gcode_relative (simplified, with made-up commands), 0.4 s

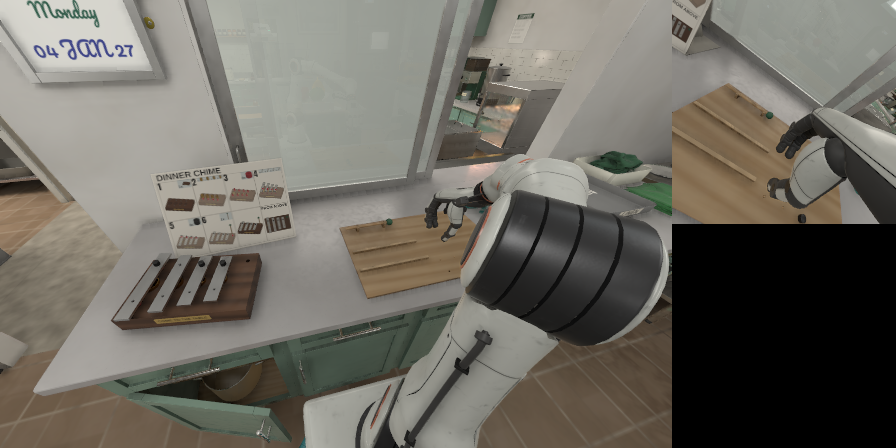R 508 -325 1068, 0 2 -100, 100 4 0, 48, tips 22 32 177, 34 101 178, 9 101 178, -14 57 94, -31 56 85. Base. Camera 24 137 1563, 75 -17 -64, -21 -98 0

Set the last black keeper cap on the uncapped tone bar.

G91 G1 X-10.0 Y-84.8 Z-40.5 A0.0 B-0.1 C-0.4 S47.1
